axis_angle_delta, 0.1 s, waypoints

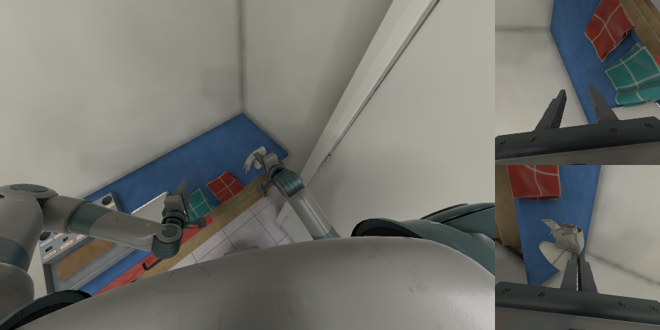R 551 -152 958, 84 19 -51, 47 22 85, 4. L 460 167 955, 85 -6 -53, -53 4 -85, 51. Base. Head -12 58. Camera 121 -14 1607, 52 -11 -85, -21 -98 0

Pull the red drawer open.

right position: 0.2 0.1 1.9; rotation: -0.45 0.89 0.01 3.2; gripper: 0.6
left position: 0.0 0.0 0.0; rotation: 0.62 0.65 -0.43 0.2
base: 0.0 0.0 0.0
head: -0.1 -0.2
